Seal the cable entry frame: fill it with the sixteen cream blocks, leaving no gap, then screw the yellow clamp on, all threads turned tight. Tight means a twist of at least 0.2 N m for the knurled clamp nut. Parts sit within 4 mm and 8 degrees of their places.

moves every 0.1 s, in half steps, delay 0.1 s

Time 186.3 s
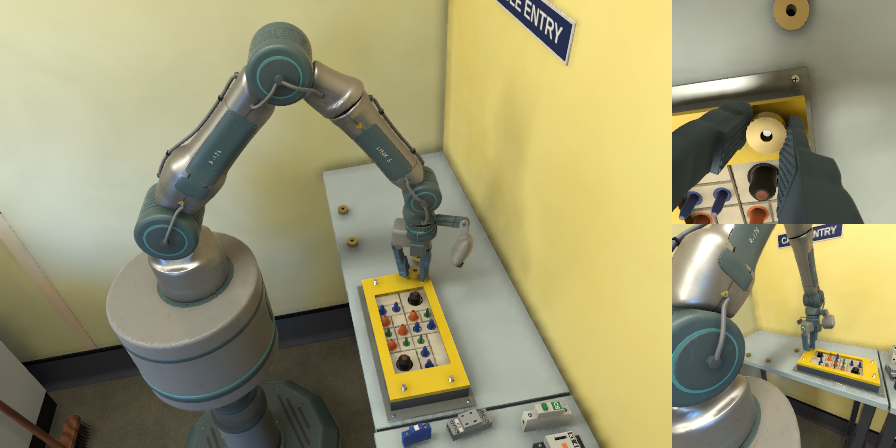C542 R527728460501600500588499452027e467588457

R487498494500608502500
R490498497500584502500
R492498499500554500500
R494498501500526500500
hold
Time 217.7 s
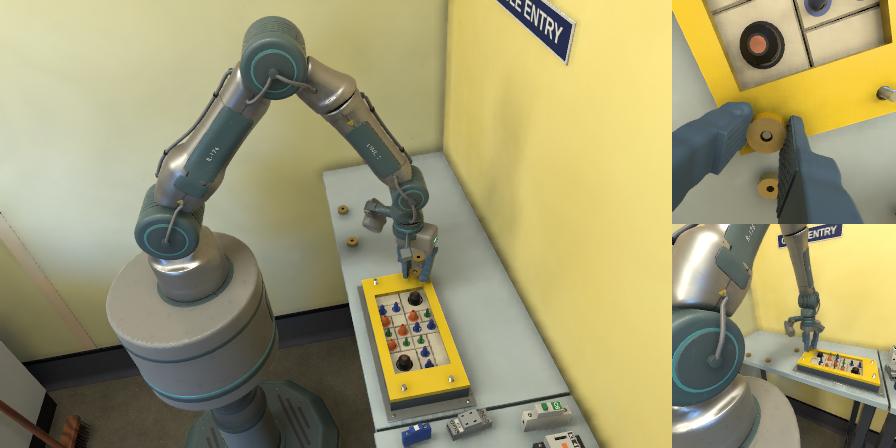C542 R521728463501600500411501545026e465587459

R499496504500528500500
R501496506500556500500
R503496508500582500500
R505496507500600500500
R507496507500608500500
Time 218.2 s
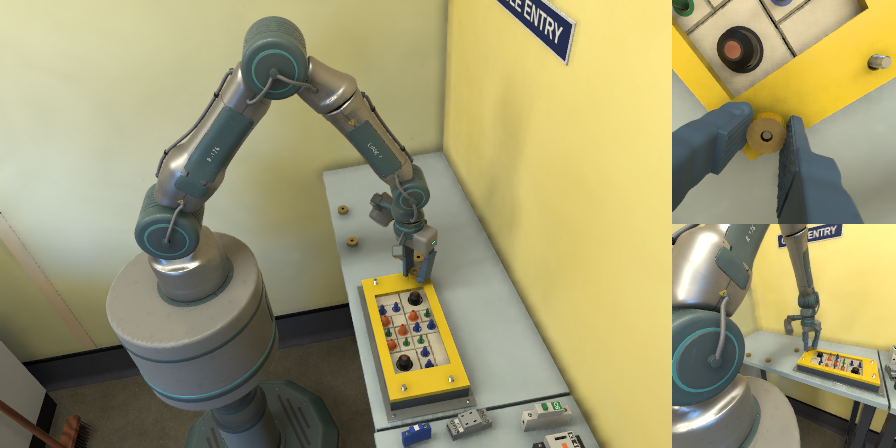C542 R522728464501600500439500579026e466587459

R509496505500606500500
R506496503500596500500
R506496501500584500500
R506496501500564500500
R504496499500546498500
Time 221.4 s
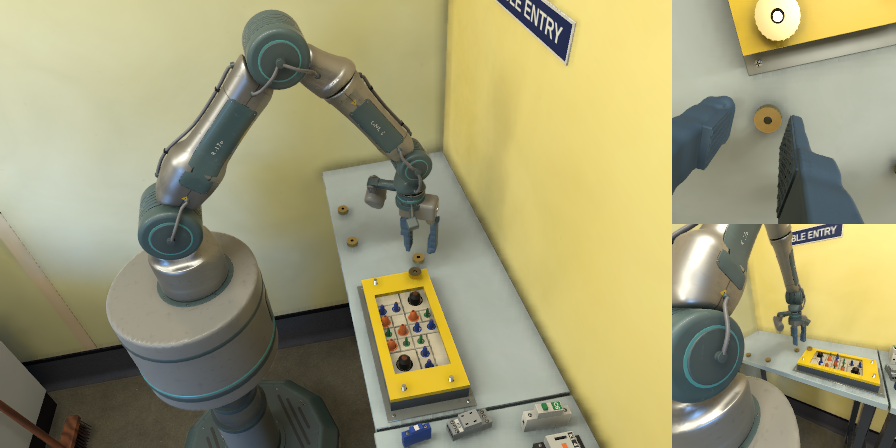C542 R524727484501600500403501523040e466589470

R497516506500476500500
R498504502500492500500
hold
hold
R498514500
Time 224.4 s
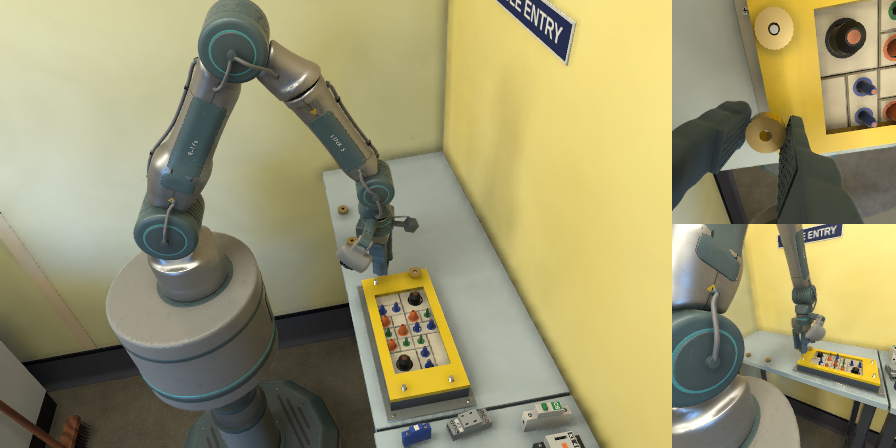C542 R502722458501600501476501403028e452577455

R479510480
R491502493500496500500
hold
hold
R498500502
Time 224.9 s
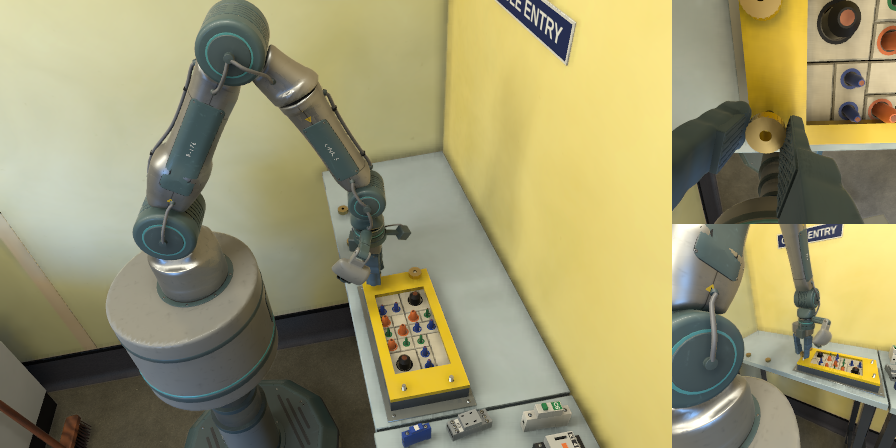C542 R500723455501600500482501402028e452577454

R498504502
R498508502
R498508500
R498508500
R498508500
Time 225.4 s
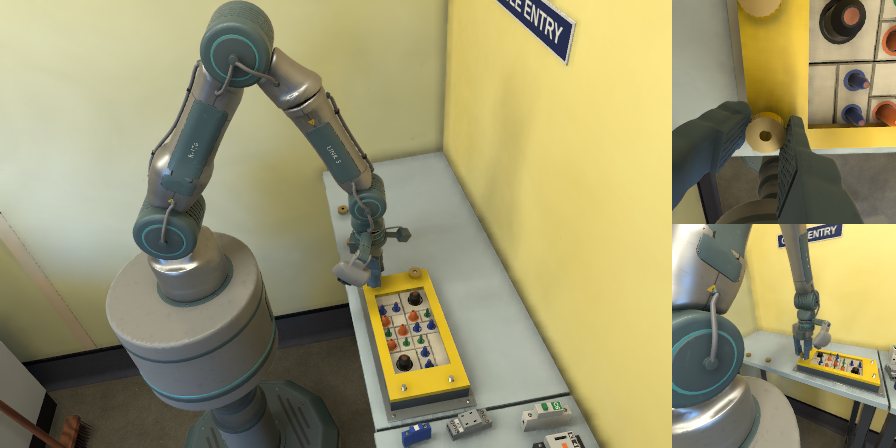C542 R500726455501600500482500402028e454578454

R498508500
R498506500
R498504502
hold
hold
R494500503500524500500
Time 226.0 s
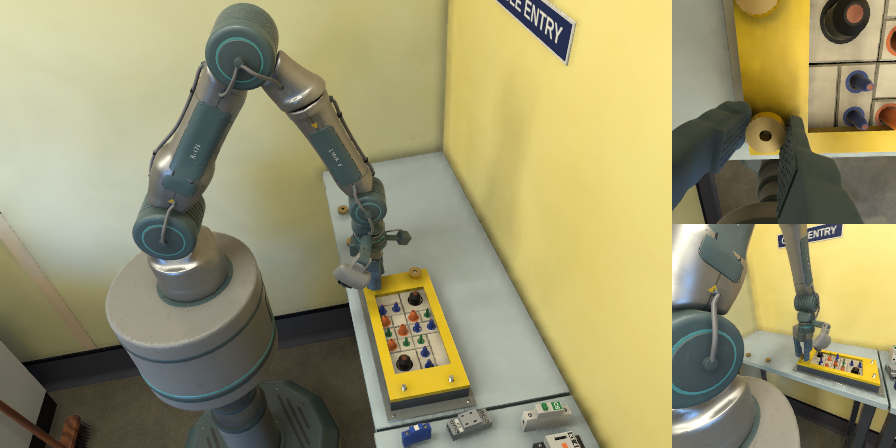C542 R500727455501600500482500402028e455579454

R493500505500554500500
R489500507500588500500
R487500510500612500500
R490500513500624500500
R492500513500626500500
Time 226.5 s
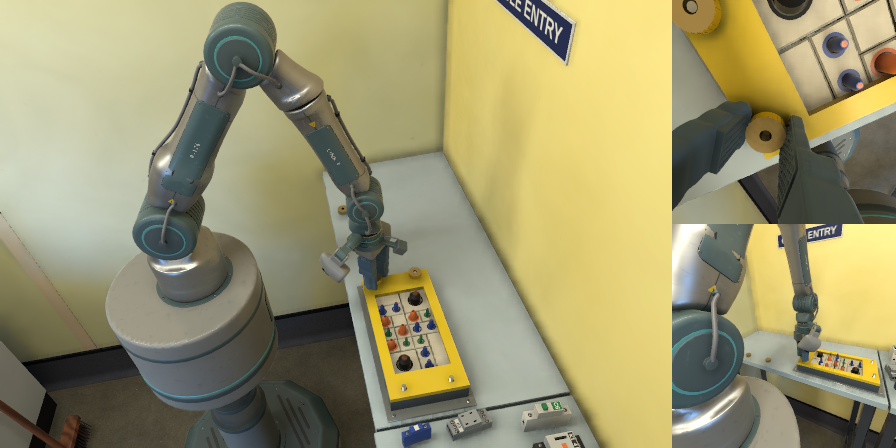C542 R498727456501600500433500426028e455579455

R494500515500626500500
R498500514500626500500
R500500514502626500500
R504500514502626500500
R505500511502628500500
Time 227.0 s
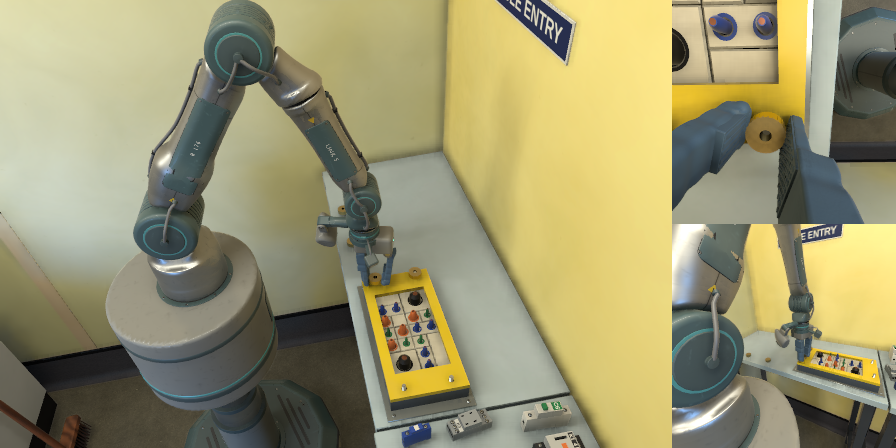C542 R497727460500600500407501538028e454578457

R509500509502628498500
R511500507500628500500
R510500503500626500500
R512500500500626498500
R512500497500628498500
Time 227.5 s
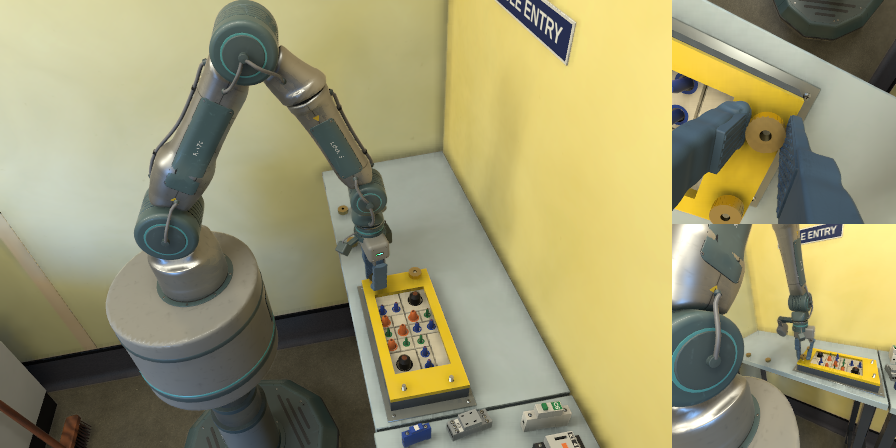C542 R500727462500600500493500600028e456579458

R509500495500628498500
R507500491500628498500
R505500489500626500500
R502500488500626500500
R498500486498628500500
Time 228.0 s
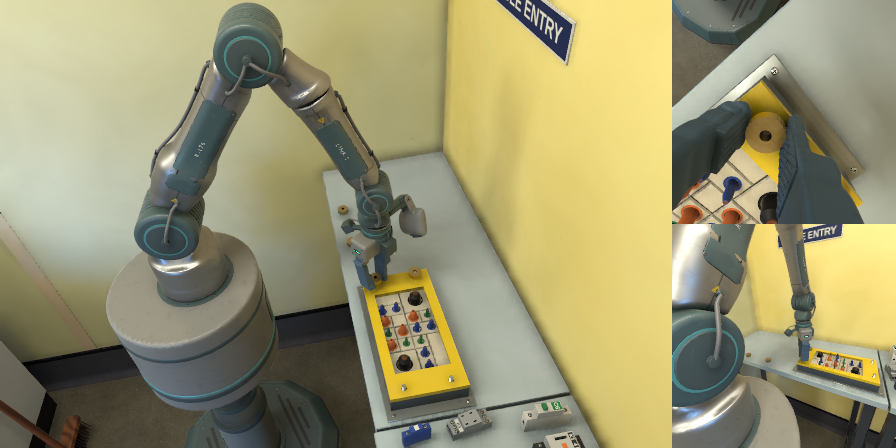C542 R503727460500600501581499559028e457580457

R496500486498628500500
R492500487498626500500
R490500487500626500500
R487500490500628500500
R485500492500624502500
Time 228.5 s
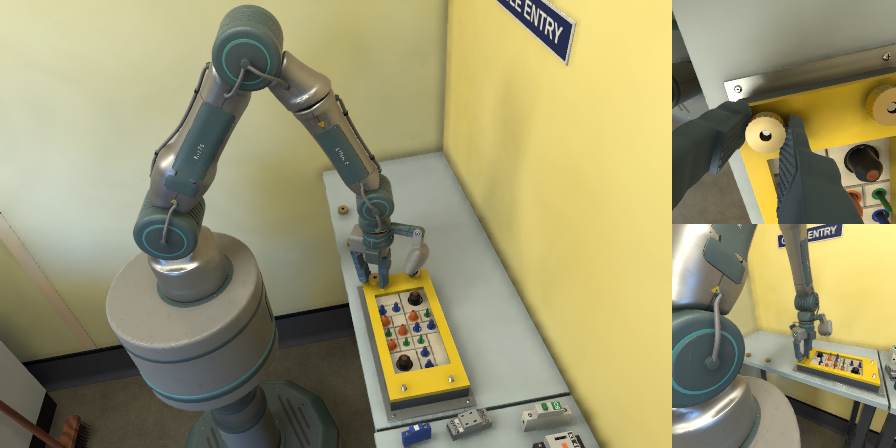C542 R503727456501600501583499444028e457580455

R485500496500602502500
R488500500500574502500
R492500501500542502500
hold
hold
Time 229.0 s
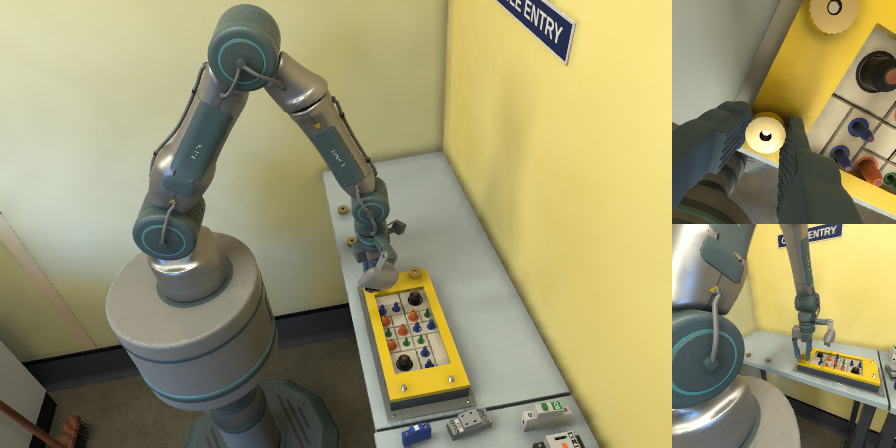C542 R502727455501600500530500405028e456580454

hold
R496500502500500502510
hold
hold
hold
hold
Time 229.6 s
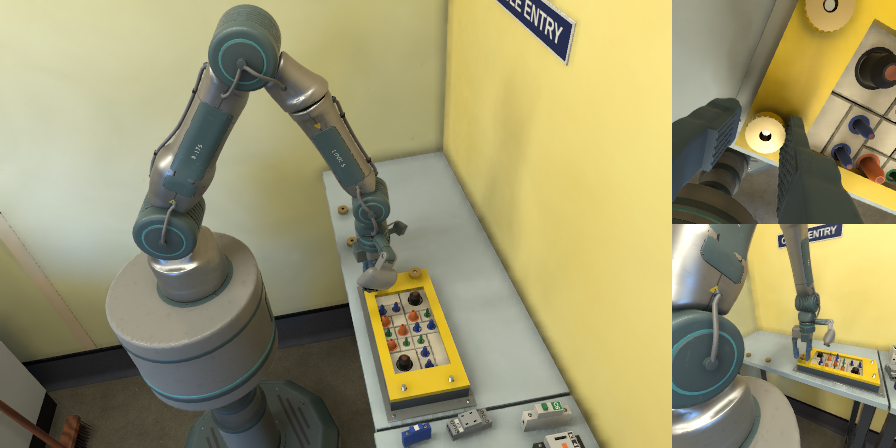C542 R502727455501600500530500405038e456580454

hold
R498500502500492500500
R502498498500476500500
R506498499500448500500
R510498503500414500500
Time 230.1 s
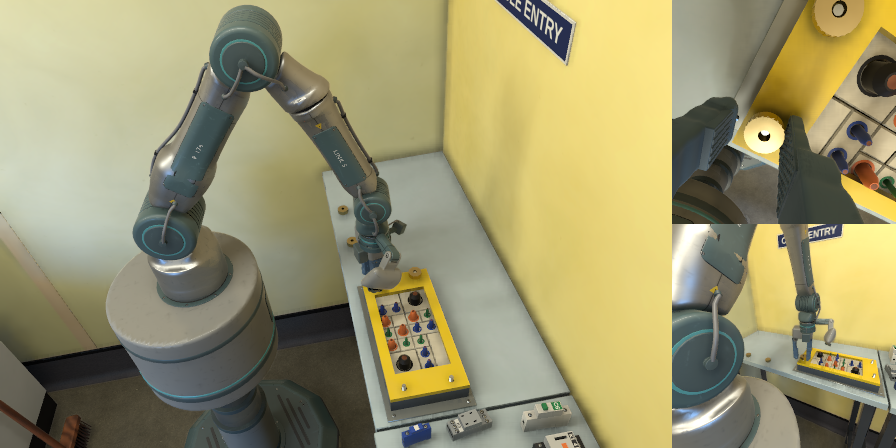C542 R502728454500600500546500411038e457580454

R511498509500392498500
R510498515500384498500
R504498518500384500500
R502498518500384500500
R498496518502384500500
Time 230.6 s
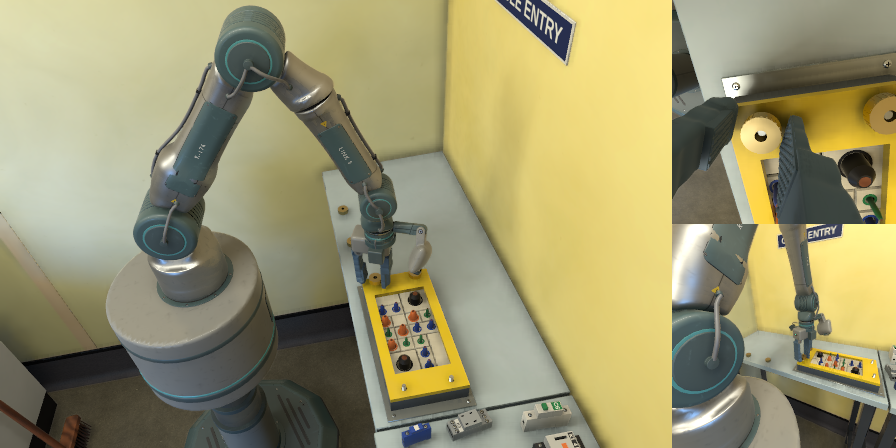C542 R505728458500600500600500491038e458581456

R494496519502384500500
R490496517500384500500
R488498516500384498500
R486498514500384500500
R483498510500384500500
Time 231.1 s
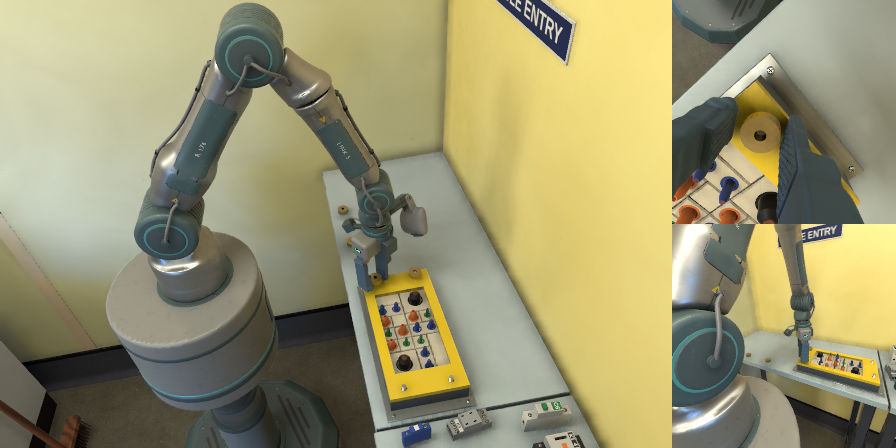C542 R503728462501600500559500581038e457580458

R481498506500384500500
R480498503502384500500
R480496501500384500500
R479496497500386500500
R481498494500384500500
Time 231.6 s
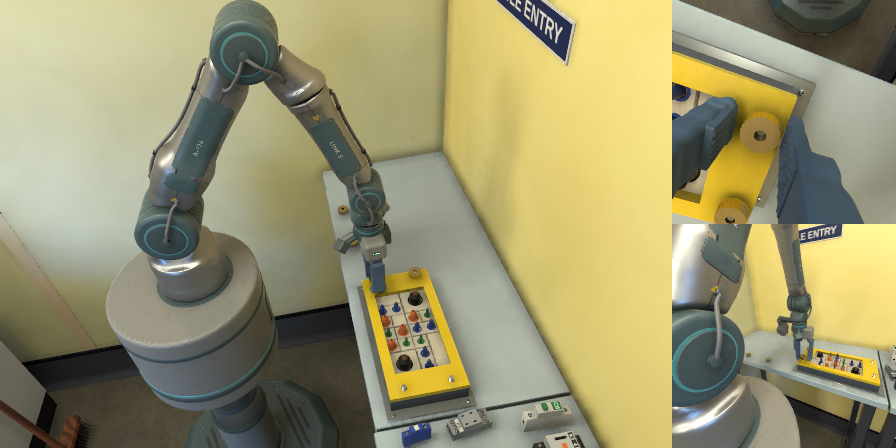C542 R499727462501600500461501592038e455579459

R484498488500384500500
R486498486500384500500
R488498485500384500500
R492498483498384500500
R496498482498384500500
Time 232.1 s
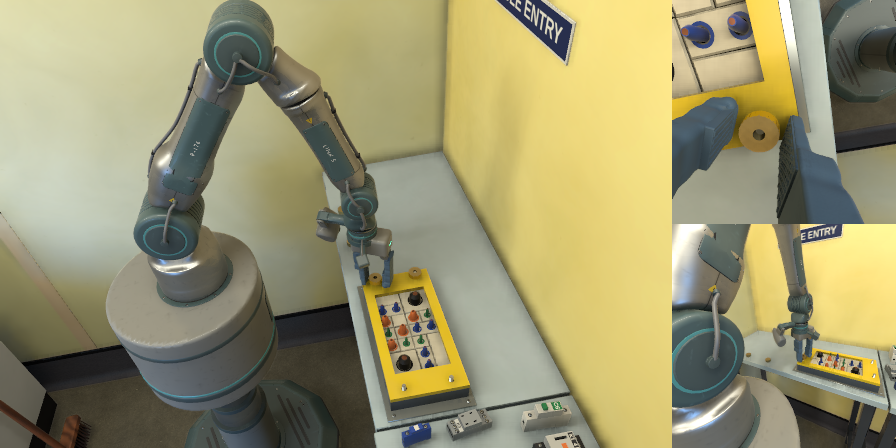C542 R496728459501600500401501514038e454578456

R500498484498384500500
R504498483500384500500
R507498489500408500500
R506498497500452500500
R505498505498486500462
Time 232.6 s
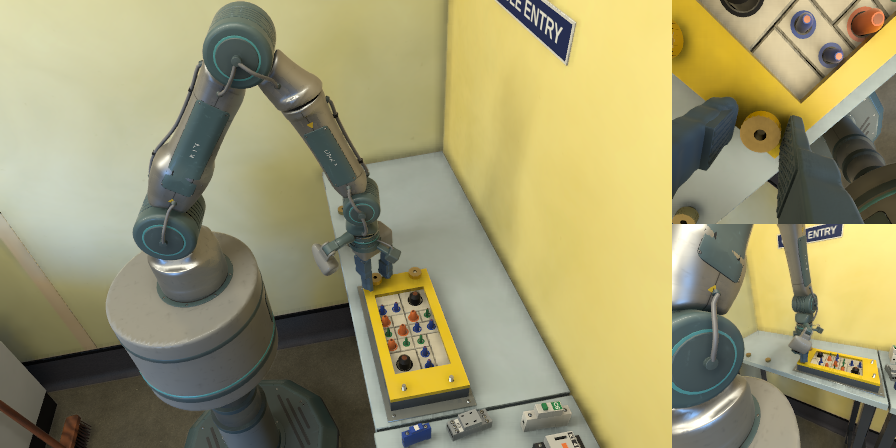C542 R497728456501600501423501436038e454578454

hold
hold
hold
hold
hold
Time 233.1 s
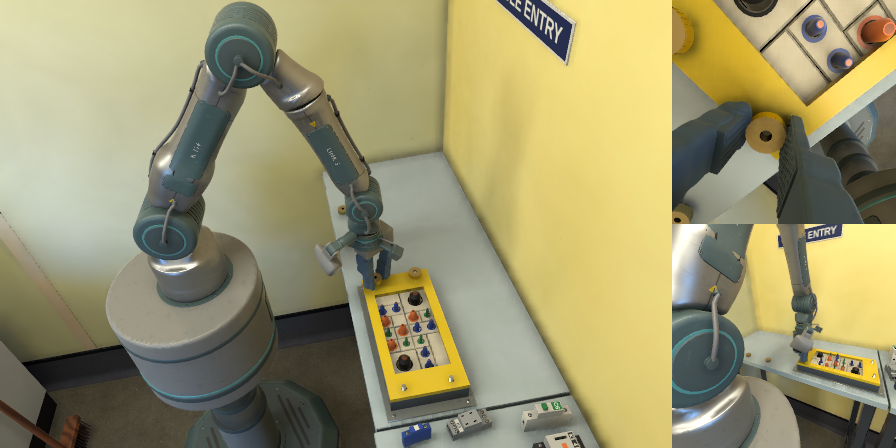C542 R498728456500600500423500436027e455579455

R496498502502514498500
R495498505502536498500
R495498507502566500500
R493498511502594500500
R496498513500612498500
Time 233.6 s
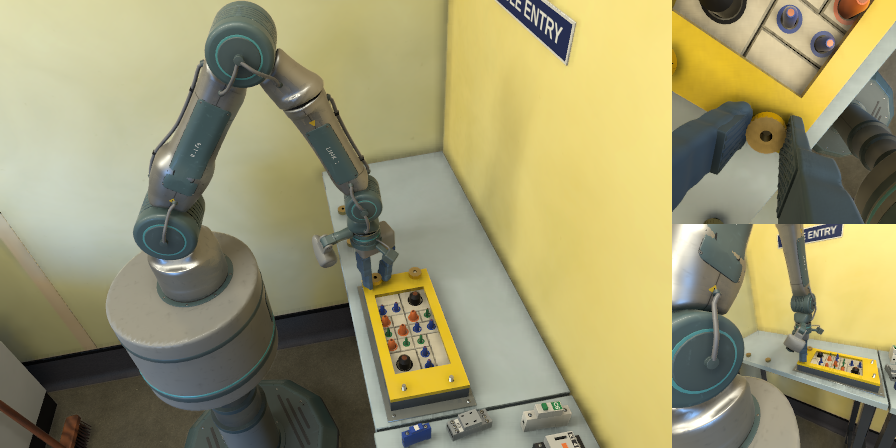C542 R497728457500600500403500474027e455579456

R498498514500618500500
R500498514502620500500
R503498512502620498500
R505498509502620498500
R507498509502620498500
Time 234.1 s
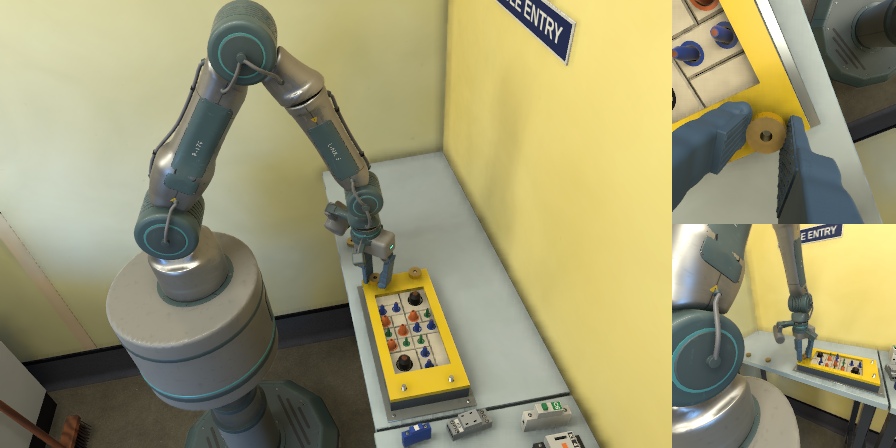C542 R498728461500600500430500571027e455579458

R509498505500620498500
R508498503500620498500
R510498501500620498500
R510498497500620498500
R507498495500620498500
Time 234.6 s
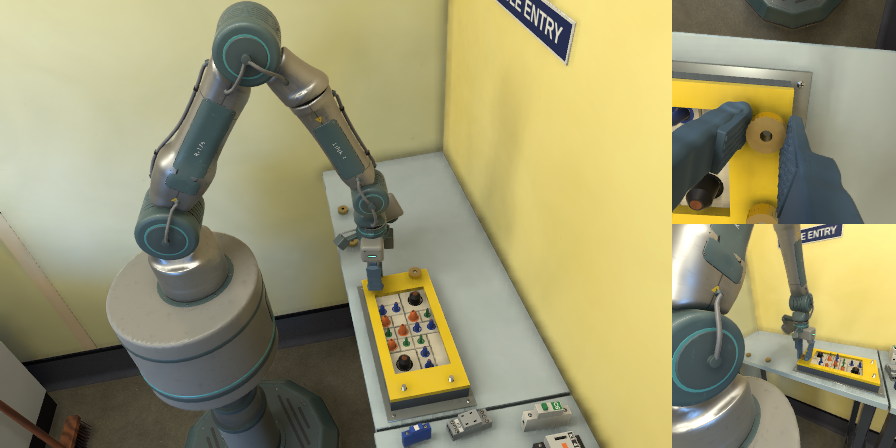C542 R502728461500600501528499596027e456580458

R507500493498620500500
R505500491498620500500
R503500490498620500500
R500500488498620500500
R498500488498620500500
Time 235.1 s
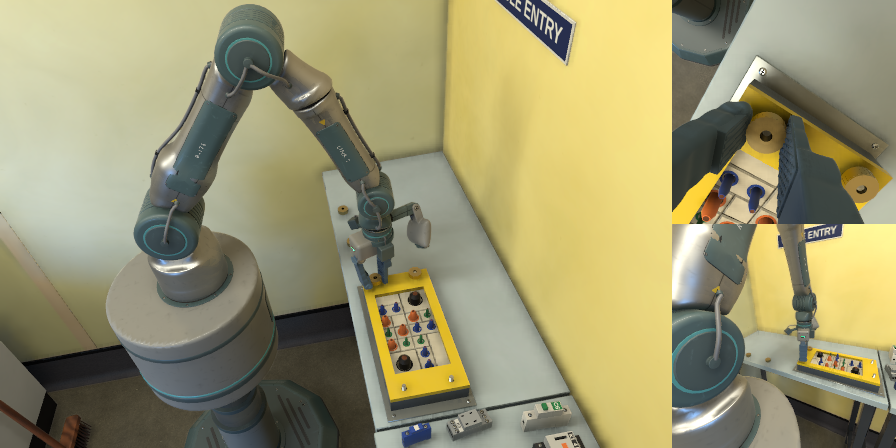C542 R504728459501600501598499522027e457580456

R495500489498620500500
R493500489498620500500
R489500489500620502500
R487498492500620502500
R487498494500608502500
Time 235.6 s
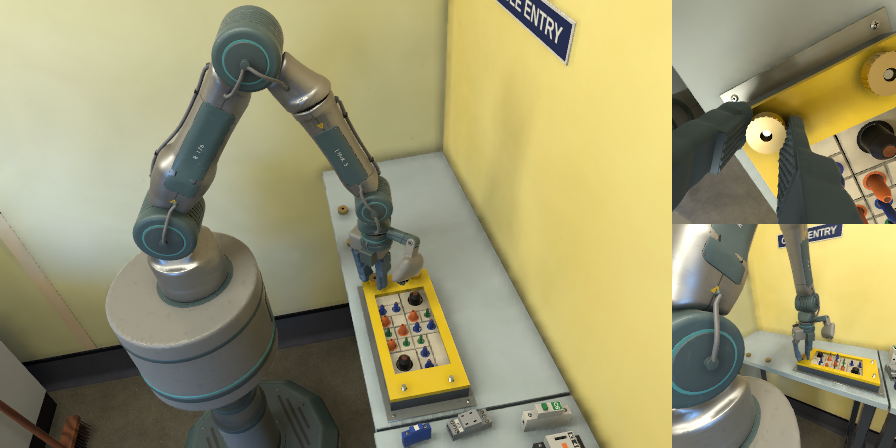C542 R503728456501600500567499425027e457580455

R488498498500584502500
R492498499500554502500
R494498501500526502500
hold
hold
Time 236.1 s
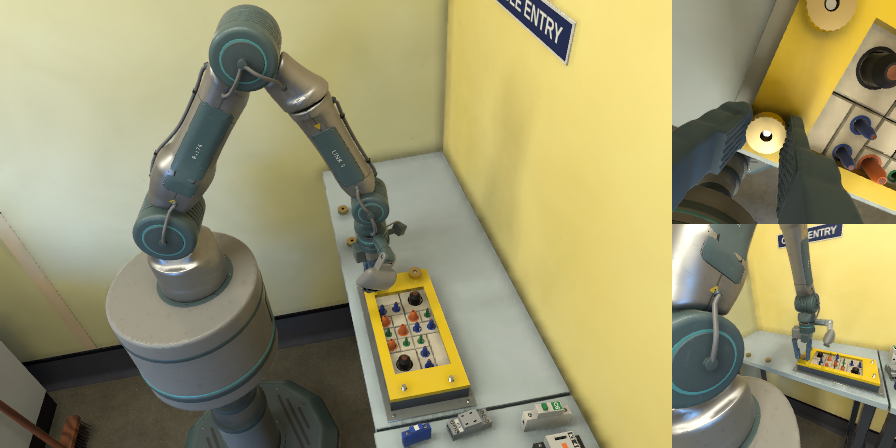C542 R501728455501600500529500404027e456580454

R498498502500498500511
hold
hold
hold
R498498502500498502500
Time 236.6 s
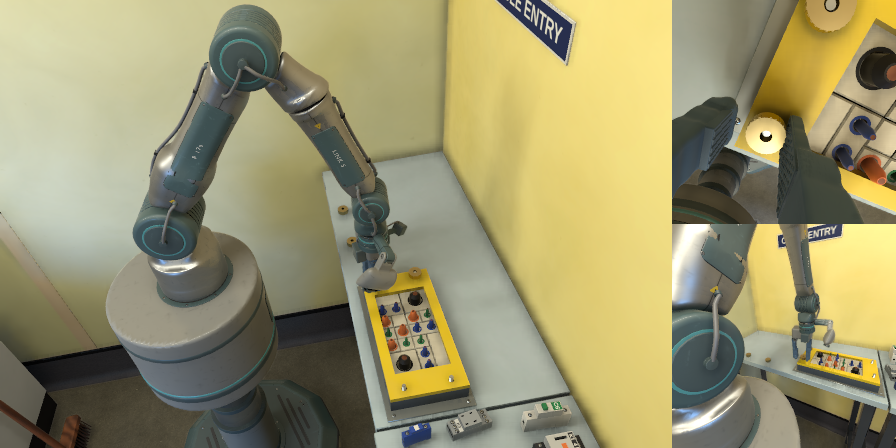C542 R502728455501600500530499404038e456580454

R500498498500484500500
R503498496500462500500
R508498501500426500500
R513498508500396500500
R512498515500378500500
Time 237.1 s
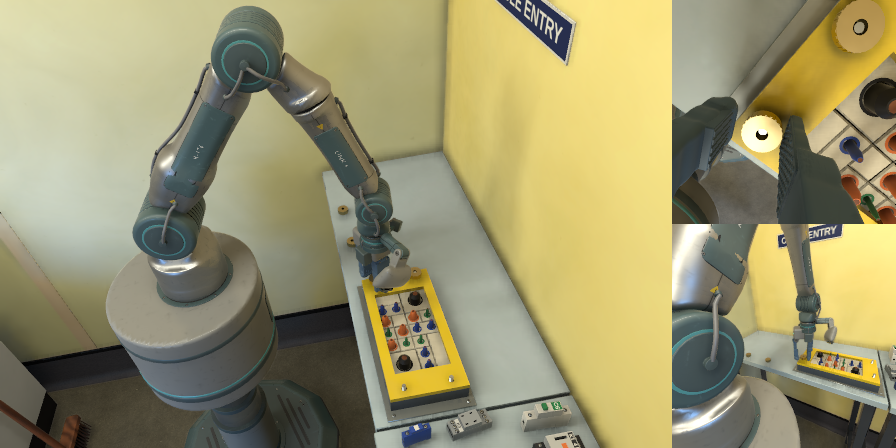C542 R504728455500600500570500429038e457581454

R508496517500374500500
R502496518500374500500
R498496518502374498500
R494498519502374500500
R492498519500376500500
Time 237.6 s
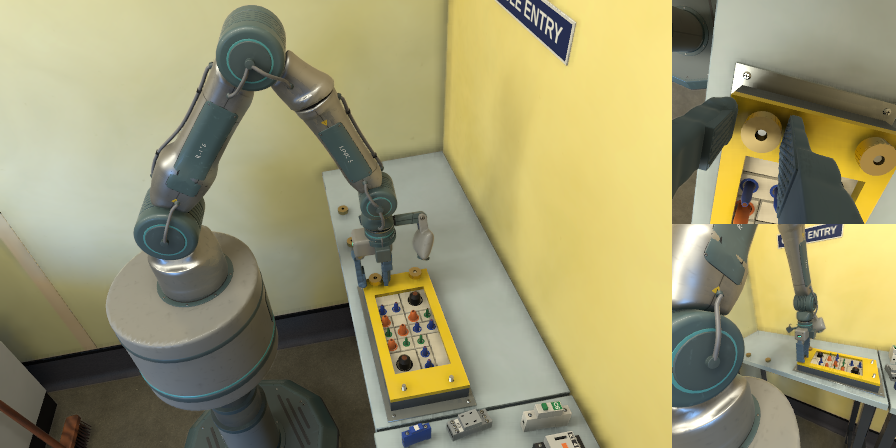C542 R505728459500600500595500532038e458581457

R488498518500376500500
R484498514502376500500
R479496511502374500500
R479498507500374500500
R478498503500374500500
